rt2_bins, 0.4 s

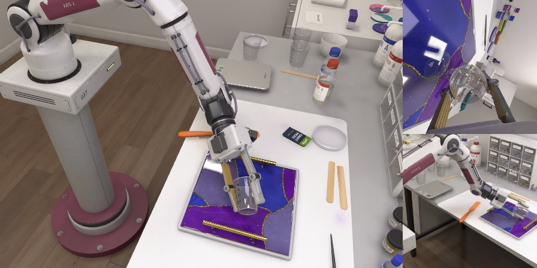R 722 -271 70, 52 -75 -41, 66 4 75, 56. Camera 737 -727 721, -20 69 -70, 96 30 2

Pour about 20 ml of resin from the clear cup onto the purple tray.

0 128 128 128 128 128 128 165
